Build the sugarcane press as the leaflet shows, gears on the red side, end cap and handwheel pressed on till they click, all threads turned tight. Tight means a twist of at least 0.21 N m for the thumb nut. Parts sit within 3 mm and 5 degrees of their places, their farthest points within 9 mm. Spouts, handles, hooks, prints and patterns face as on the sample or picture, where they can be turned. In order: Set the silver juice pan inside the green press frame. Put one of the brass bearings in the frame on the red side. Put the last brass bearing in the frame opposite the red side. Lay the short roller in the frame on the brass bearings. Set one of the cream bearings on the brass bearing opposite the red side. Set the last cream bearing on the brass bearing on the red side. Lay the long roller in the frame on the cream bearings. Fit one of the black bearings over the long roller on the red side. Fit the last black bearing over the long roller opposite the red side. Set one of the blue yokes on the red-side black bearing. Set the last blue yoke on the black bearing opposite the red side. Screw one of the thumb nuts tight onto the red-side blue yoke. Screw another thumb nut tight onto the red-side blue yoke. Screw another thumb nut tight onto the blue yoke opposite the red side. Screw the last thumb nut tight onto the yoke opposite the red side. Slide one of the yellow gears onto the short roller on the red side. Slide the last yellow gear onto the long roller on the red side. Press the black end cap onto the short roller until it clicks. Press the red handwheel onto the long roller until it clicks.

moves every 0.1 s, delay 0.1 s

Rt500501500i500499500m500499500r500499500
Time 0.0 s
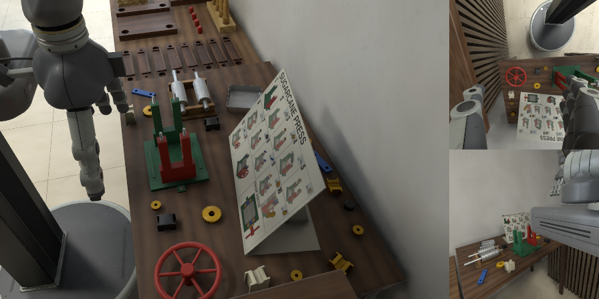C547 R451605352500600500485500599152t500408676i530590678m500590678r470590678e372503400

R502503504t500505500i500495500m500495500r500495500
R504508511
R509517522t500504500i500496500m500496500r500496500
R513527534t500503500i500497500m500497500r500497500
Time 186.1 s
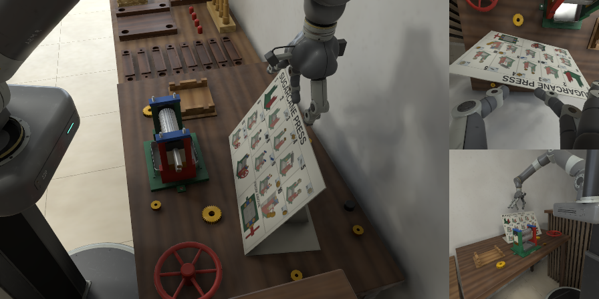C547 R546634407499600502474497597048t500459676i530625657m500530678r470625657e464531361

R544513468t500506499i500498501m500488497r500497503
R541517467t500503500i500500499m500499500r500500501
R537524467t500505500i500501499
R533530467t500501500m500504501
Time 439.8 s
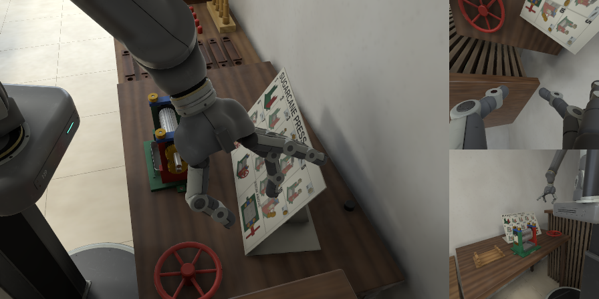C547 R509620334540587470586476545060t500457675i530625657m500540678r470624657e404499363

R484491504508521505500
R484491508509520506500
R484492511509518506500
R485492514509516505500
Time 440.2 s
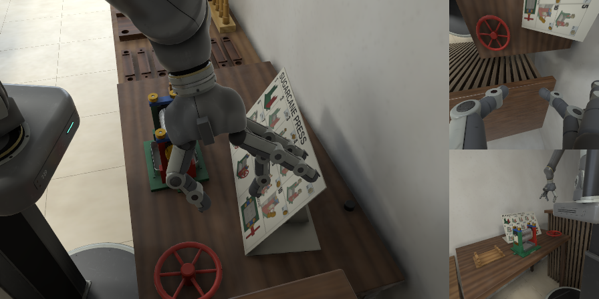C547 R501616336524593472597479513060t500457675i530625657m500540678r470624657e402499365

R486492517510515505500
R488492519510514505500
R489492519509512505500
R491492519509511505500
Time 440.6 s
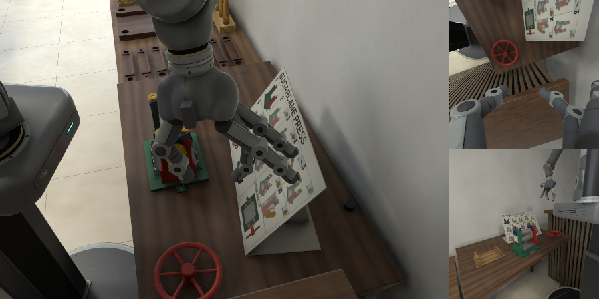C547 R495613344512598481598486488060t500457675i530625657m500540678r470624657e401499366

R492492519509510505500
R493492517508508504500
R494493515507506503500
R494494514506505503500
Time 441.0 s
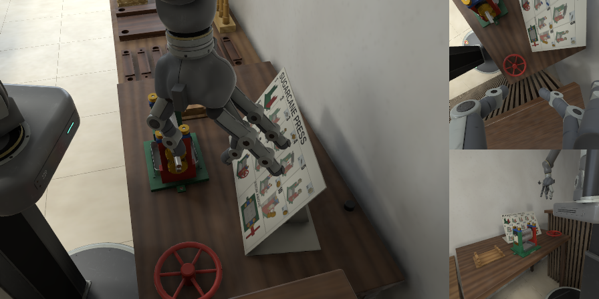C547 R491609352504600492596494473060t500457675i530625657m500540678r470624657e400499367

R496494512505505503500
R498495509504504502500
R498497507503502501500
R498498504502501501500
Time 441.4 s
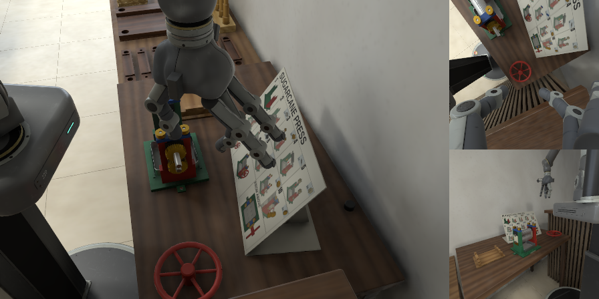C547 R490607357501600499594499467060t500457675i530625657m500540678r470624657e399499368

hold
hold
hold
hold
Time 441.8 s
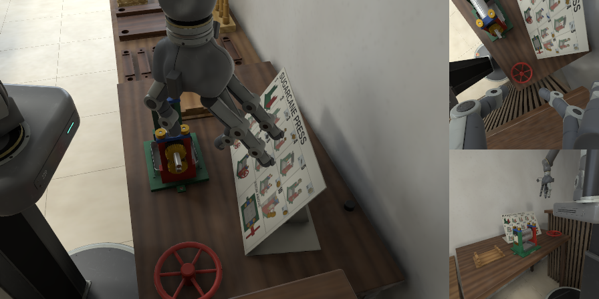C547 R489607358500600500594500466060t500457675i530625657m500540678r470624657e399499368

R505504501499496500500t500506501m500493500
R513510503499491500500t500501500m500498499
R526517508499484500500t500508499i500497503m500487497r500498502
R538522512498479500500t500503500i500499500m500497500r500501500
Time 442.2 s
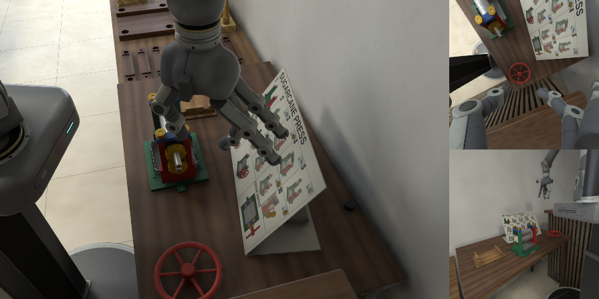C547 R493610359500600499597500475054t500459676i530625657m500537678r470624657e402499365

R543522514498476500500t500505500m500496501
R543519514498475499500t500504501i500501499m500499502
R541515514498476499500t500504500
R540513514498476499500t500505499i500504496m500492498r500499501
